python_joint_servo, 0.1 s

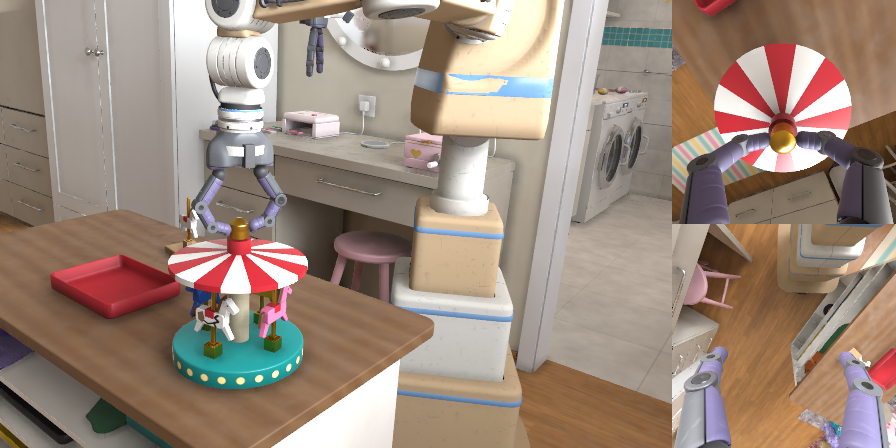R joints 127 23 -103 105 -84 32 80, 364 -186 1093, 0 0 -100, 0 100 0, 126, tips 0 -74 146, 0 74 147. L joints 103 71 -114 89 -78 4 144, 342 524 901, 0 0 -100, -80 -60 0, 25, tips 0 20 129, 0 -21 131. Torso joints 519. Base. Camera 113 1317 1177, 11 -95 -30, -99 -13 5
right.servo_j([2.218, 0.402, -1.794, 1.825, -1.460, 0.566, 1.390])
right.gripper.move(0.126)
right.move_thumb(0.000, -0.074, 0.146)
right.move_index(0.000, 0.074, 0.147)
left.servo_j([1.805, 1.237, -1.985, 1.551, -1.362, 0.075, 2.520])
left.gripper.move(0.025)
left.move_thumb(0.000, 0.020, 0.129)
left.move_index(0.000, -0.021, 0.131)
torso.move(0.519)
base.move(0.000, 0.000, 0.000)

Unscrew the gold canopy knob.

right.servo_j([2.219, 0.402, -1.793, 1.826, -1.460, 0.567, 1.391])
left.servo_j([1.818, 1.238, -1.996, 1.562, -1.362, 0.069, 2.136])
left.gripper.move(0.038)
left.move_thumb(0.000, 0.028, 0.130)
left.move_index(0.000, -0.027, 0.131)
